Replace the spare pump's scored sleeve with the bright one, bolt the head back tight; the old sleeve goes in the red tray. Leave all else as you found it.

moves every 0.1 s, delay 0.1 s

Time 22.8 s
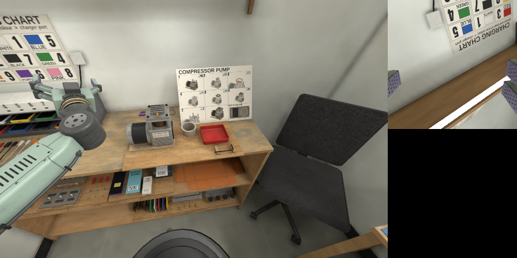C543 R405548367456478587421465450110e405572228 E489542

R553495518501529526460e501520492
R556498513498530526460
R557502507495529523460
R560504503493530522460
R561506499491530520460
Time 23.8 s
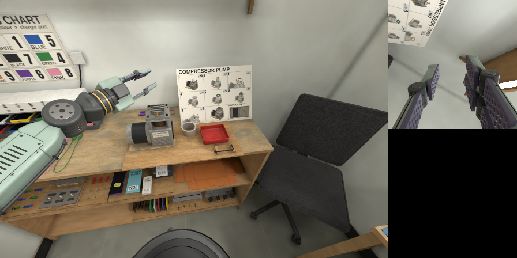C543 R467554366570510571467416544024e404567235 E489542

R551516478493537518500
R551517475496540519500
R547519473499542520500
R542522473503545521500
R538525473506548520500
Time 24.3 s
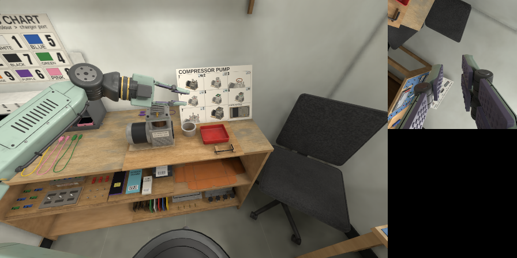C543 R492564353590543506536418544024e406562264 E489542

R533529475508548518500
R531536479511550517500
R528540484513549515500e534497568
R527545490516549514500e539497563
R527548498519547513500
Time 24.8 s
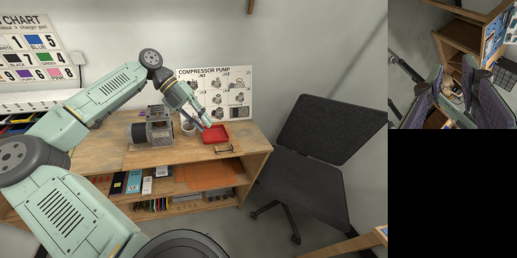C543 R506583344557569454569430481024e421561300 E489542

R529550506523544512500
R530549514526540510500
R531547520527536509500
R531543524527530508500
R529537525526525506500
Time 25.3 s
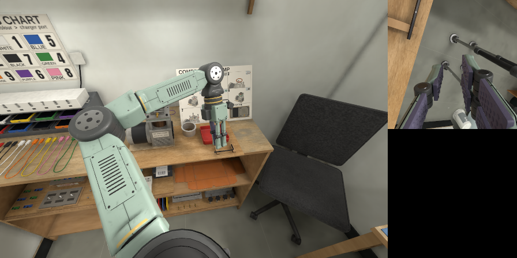C543 R524611353506596473537472411024e442562321 E489542

R525530524523519503500
R521523521519515501500
R517517516515511501500
R511510511510506500500
R506505506506503499500
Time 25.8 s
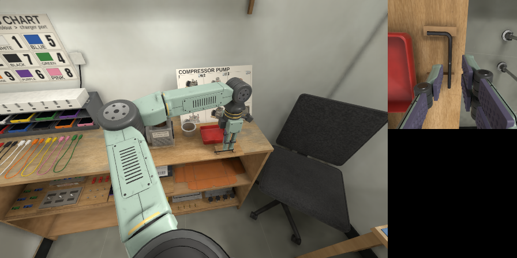C543 R533620362500600499516499401024e450562327 E489542

hold
R501501500
R500501500500500500500
hold
hold
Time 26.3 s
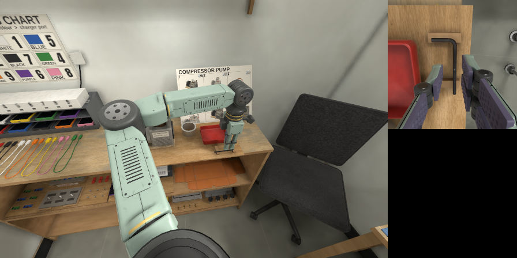C543 R533621362500600500515500401024e450562327 E489542

R500502498
R499505496
R499512497
R499518499
R500521500
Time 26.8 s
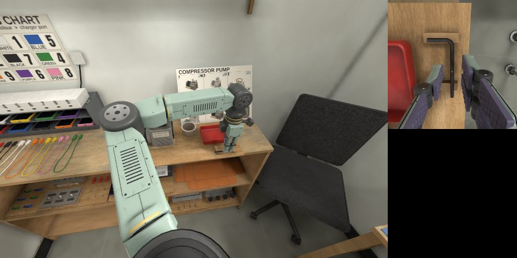C543 R533626361500600500515500401024e449564327 E489542

R501519500500499500476
R500511500
R500503500
hold
hold
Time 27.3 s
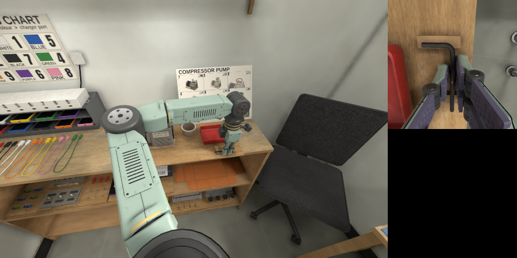C543 R533631361500600500516500401005e450566327 E489542

hold
hold
R501497499497501500500
R503494498493501499500
R503492492487500498500
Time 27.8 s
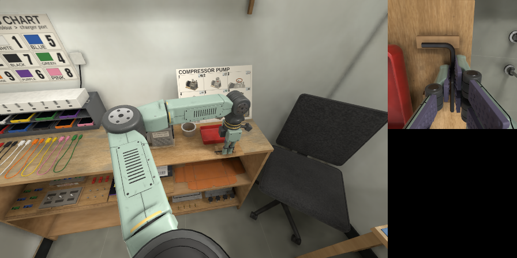C543 R534629361501600493515493401005e450567328 E489542

R503491486481500497500
R503492482475500496500
R503493482471500496500
R503498486473500496500
R502503491478500497500e512514506
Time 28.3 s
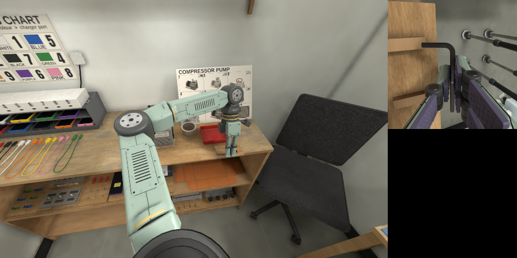C543 R535626353508588453514452413005e456575331 E489542

R500507496487500498500e507503503
R499508500e504496502
R499505504
R500500506
R499497506
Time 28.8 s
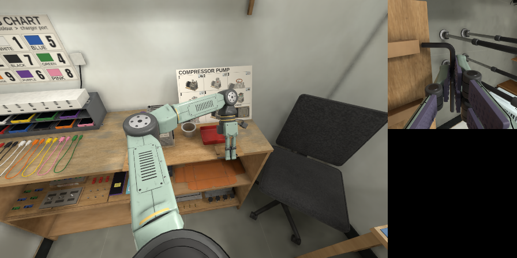C543 R535629353509582443513442419005e458576332 E489542

R499495505
R499495505
R499496505
R499496505
R499497505501500500500
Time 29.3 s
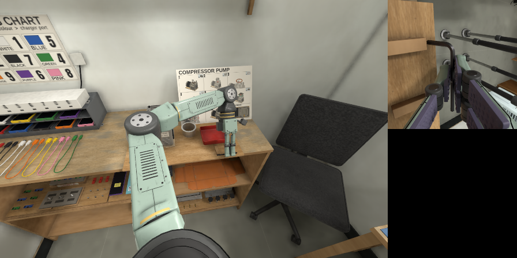C543 R534626356509582443513443419004e459575333 E489542

R500498504506500501500
R500498503512500502500
R500497503517500503500
R499497503520500503500
R499497503522499503500
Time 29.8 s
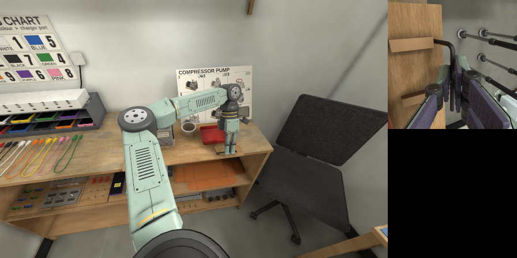C543 R534625357505593463514463408005e456568330 E489542

R499497504523499503500
R499497503523500503500
R500498502521500503500e491488492
R500499501513500502500
hold
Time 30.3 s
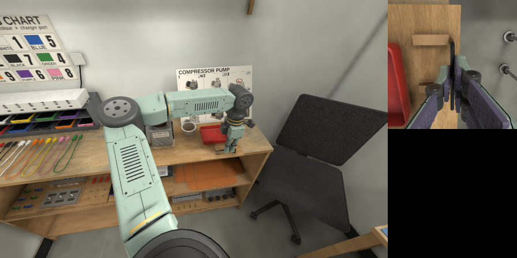C543 R534624359500600500516500401004e450559326 E489542

hold
R500500500500500500500
R500498500500502500500
R499488504500511500500
R496476508500520500500
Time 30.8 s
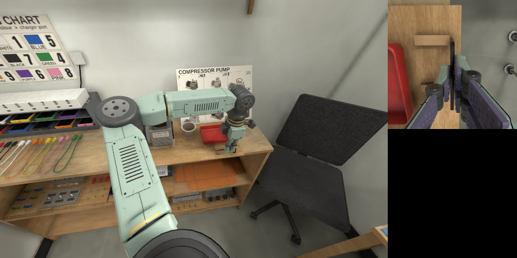C543 R534620360500600500505500400004e450558326 E489542

R482468511500525500500
R467466513500526500500
R456468515500526500500
R452472516500527501500
R453475516500526501500
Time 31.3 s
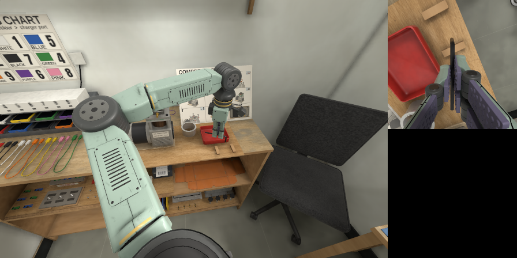C543 R517605366500600500462500408004e440555318 E489542

R452475516500526501500
R453475515500526500500
R452474515500527501500e486486482
R454475514500526501500e490483483
R456474514500526501500
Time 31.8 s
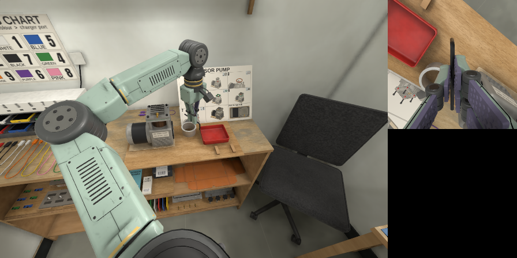C543 R488589375500600500420500440004e432551309 E489542

R455474514500527500500
R457475513500526500500
R458476511500527501500e498484490
R463478510501525501500e500482491
R473486507501515501500e499491494
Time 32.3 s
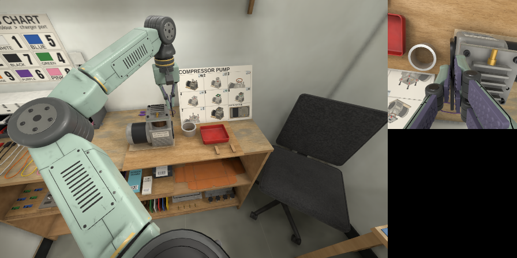C543 R467577381500600500402500482004e430546305 E489542

R482496504
R491500502
R497500500500500500500
R500500500
hold
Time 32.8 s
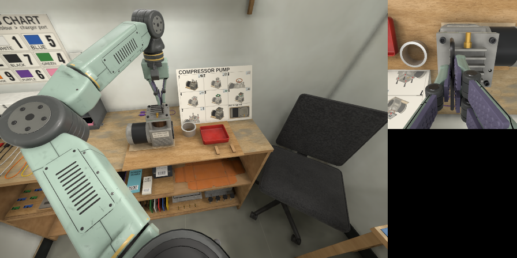C543 R463576382500600500401500484004e429546304 E489542

hold
hold
R506504503500501500500
R512508505
R510508504
R504505501
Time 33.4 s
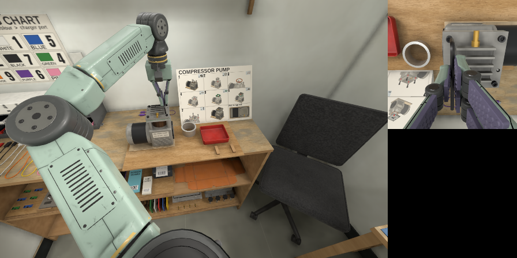C543 R467579383500600500401500485004e430547306 E489542

R500504500
R500505500
R500504500
R500502500
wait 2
R493501497500477500500
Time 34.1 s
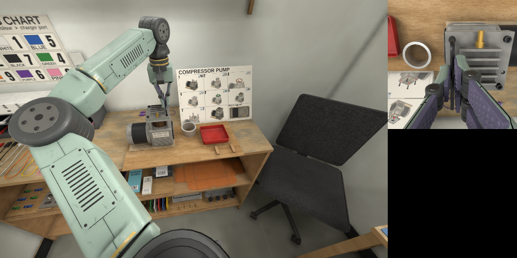C543 R467581383500600500401500485004e430548306 E489542

R487500494500453500500
R485500490500443500500
R487500487499441500500
R490500485499441500500
R493500483499443500500
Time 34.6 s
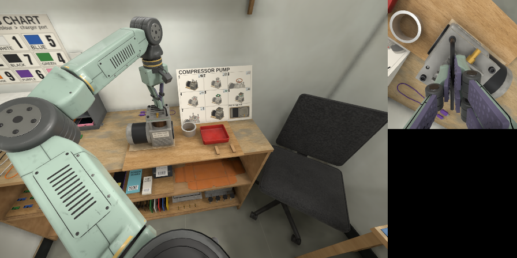C543 R460581379500600501448501414004e426543298 E489542

R497500482499443500500e496482479
R501500482499443500500e495490484
R505500484499443500500e496494488
R508500485499443500500e497497491
R511500487499444500500e499496493
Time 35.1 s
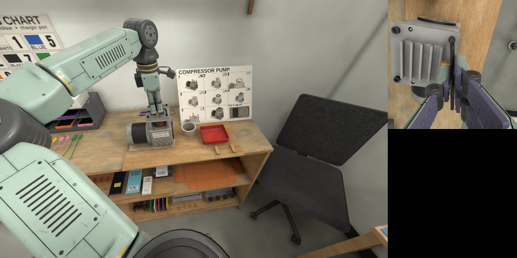C543 R461580369500600500559500419004e423538289 E489542

R514500489499444500500e500497496
R515500493500445499500e501497499
R516500496500445499500e501500503
R517500500500444499500e502505509
R517500503500443500500e504505511
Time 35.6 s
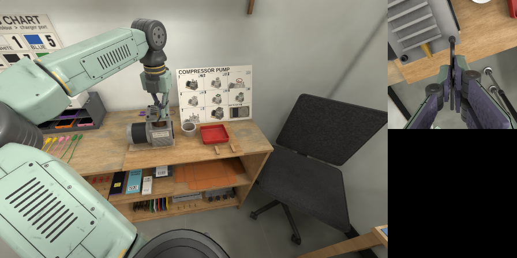C543 R468580366499600500600501499004e424537290 E489542

R516500507500442500500e505506513
R515500510500442500500e506507515
R512500513501442500500e507503513
R509500515501442500500e508502513
R506500517501442500500e509500512
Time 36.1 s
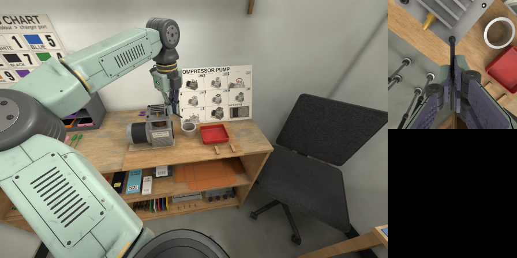C543 R476580370500600499550501587004e428539298 E489542

R502500518501442500500e509499510
R498500517501442500500e507501509
R495500516501445500500e507498506
R496498511501463500500e506495503
R499494503501491501500e503496500
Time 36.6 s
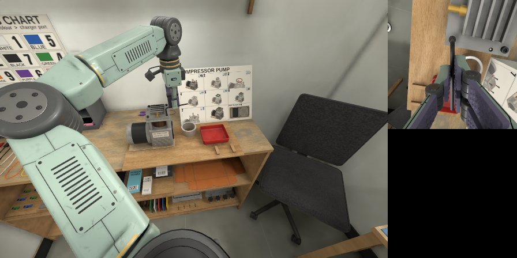C543 R476580379501600499451501587004e433538302 E489542

R503493494501521501500
R505497487500544500500
R503500483500554500500
R500500483500556500500
R496500483499557500500e488510493
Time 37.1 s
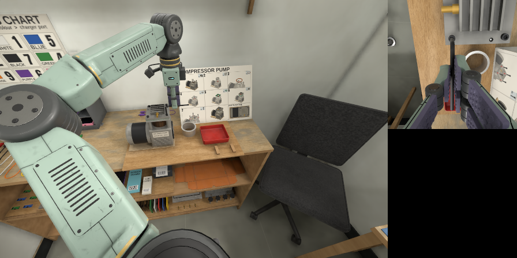C543 R477578373500600501519499598004e429541300 E489542

R493501484499557500500e488512494
R489500486499557500500e488516495
R487500489500557500500e490509491
R485500492500558500500e491505490
R484500495500557500500e493499489
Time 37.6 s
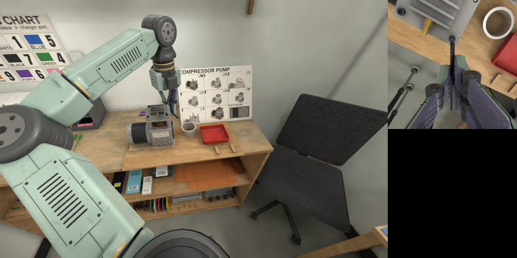C543 R471578366500600500595500530004e422547295 E489542

R483500499500556500500e495500493
R483500502500557501500e496502495
R484500506500556501500e499501499
R485500509500558500500e500504502
R488500512500558500500e502500503
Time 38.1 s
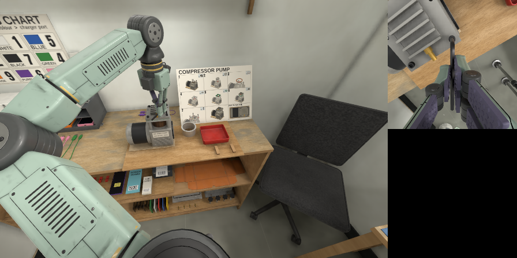C543 R462578368500600500575500433004e421548294 E489542

R490500515500558500500e505498507
R494500516500557501500e507494507
R497500517501558500500e508499511
R501500517501557500500e508505515
R504500517500556500500e510499513
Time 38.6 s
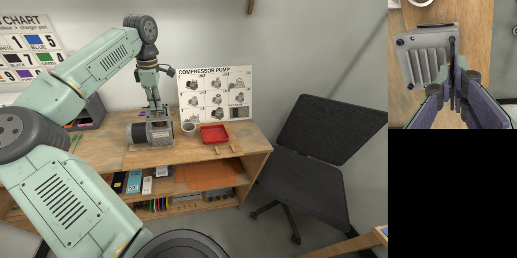C543 R459578375500600500487500401004e424548299 E489542

R504500511500538501500e508493506
R502499504501516500500e503496501
R500500500501503500500
hold
hold
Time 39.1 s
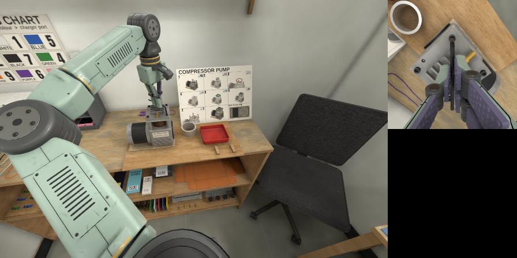C543 R460578379500600500445500416004e427546300 E489542

R500501500
R500503500
R500505500
R500505500
R500504500
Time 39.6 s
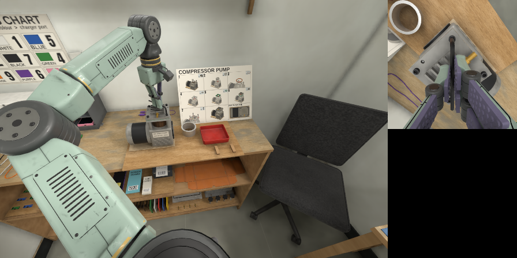C543 R461580379500600500445500416004e426547300 E489542

hold
hold
R497501493500477500500
R495500486500453500500
R497500483500443500500
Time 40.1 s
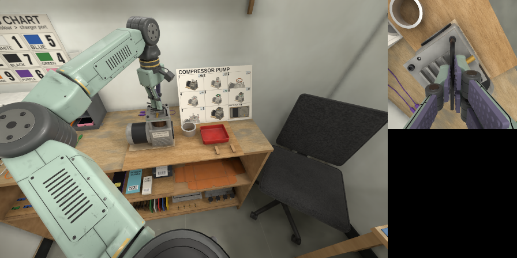C543 R459580376500600501486501401004e424545297 E489542

R501500482499442500500
R505500483499441500500
R508500484499442500500
R511500487499444499500
R513500489499444499500e501491493
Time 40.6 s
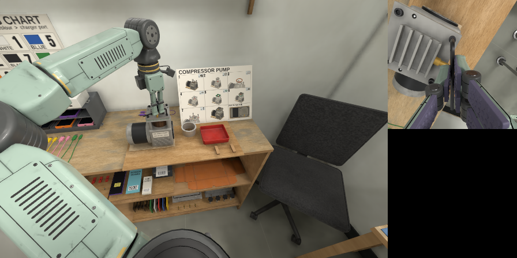C543 R462580368500600500574501433004e424536288 E489542

R515500493499446499500e499503502
R517500496500444500500e502500503
R517500499500444500500e504500506
R517500503500443499500e503506511
R516500507500442499500e502513516
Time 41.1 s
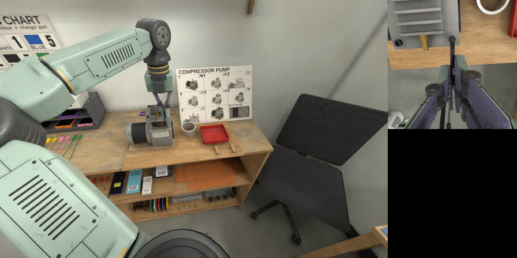C543 R472580366500600499592500540004e425536290 E489542

R515500510500441499500e506507516
R513500513500442500500e508504515
R510500515500442500500e510499513
R506500517501443500500e508502512
R502500517501443500500e508500510
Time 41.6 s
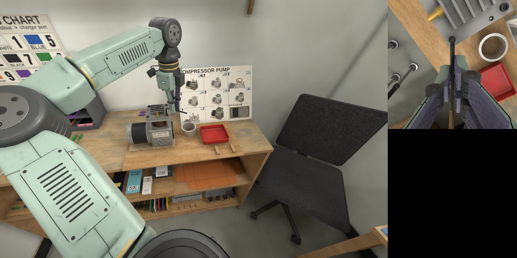C543 R477580373500600499519501598004e429538299 E489542

R498500517501443500500e510493506
R495500516501445500500e511488503
R496497511501464501500
R499494503501491501500
R503494494501521500500
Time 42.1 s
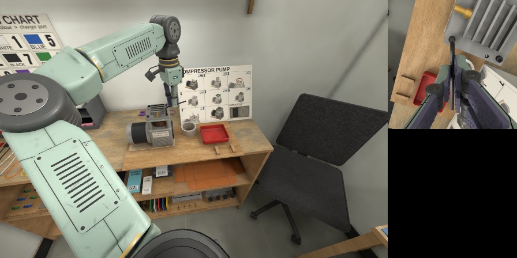C543 R476578379500600500452500587004e434534301 E489542

R504497487501544500500
R503500483500554500500
R500500482499557501500
R496501483499557501500
R493500485500557500500
